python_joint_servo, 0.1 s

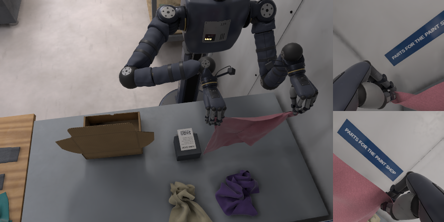R joints 77 39 -70 126 23 -89 69, 567 -104 360, 50 -2 -87, 86 9 50, 0, tips 17 42 125, 22 52 126, 7 47 125, -13 47 122, -27 49 109. L joints 46 8 -11 123 -1 -105 14, 582 199 404, 46 5 -89, -88 -8 -46, 0, tips 16 -41 125, 23 -52 126, 4 -49 124, -12 -47 122, -27 -49 109. Torso joints 798. Base. Camera 956 -385 1196, -48 10 -87, 15 99 3
right.servo_j([1.351, 0.685, -1.223, 2.196, 0.403, -1.561, 1.205])
right.gripper.move(0.000)
right.move_thumb(0.017, 0.042, 0.125)
right.move_index(0.022, 0.052, 0.126)
right.move_middle(0.007, 0.047, 0.125)
right.move_ring(-0.013, 0.047, 0.122)
right.move_little(-0.027, 0.049, 0.109)
left.servo_j([0.807, 0.133, -0.184, 2.151, -0.020, -1.832, 0.250])
left.gripper.move(0.000)
left.move_thumb(0.016, -0.041, 0.125)
left.move_index(0.023, -0.052, 0.126)
left.move_middle(0.004, -0.049, 0.124)
left.move_ring(-0.012, -0.047, 0.122)
left.move_little(-0.027, -0.049, 0.109)
torso.move(0.798)
base.move(0.000, 0.000, 0.000)

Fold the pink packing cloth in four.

right.servo_j([1.365, 0.695, -1.218, 2.198, 0.420, -1.555, 1.179])
right.move_thumb(0.020, 0.075, 0.106)
right.move_index(0.019, 0.031, 0.116)
right.move_middle(0.005, 0.038, 0.120)
left.servo_j([0.811, 0.153, -0.185, 2.150, 0.019, -1.834, 0.257])
left.move_thumb(0.020, -0.076, 0.106)
left.move_index(0.018, -0.030, 0.116)
left.move_middle(0.005, -0.042, 0.120)
left.move_ring(-0.012, -0.048, 0.122)
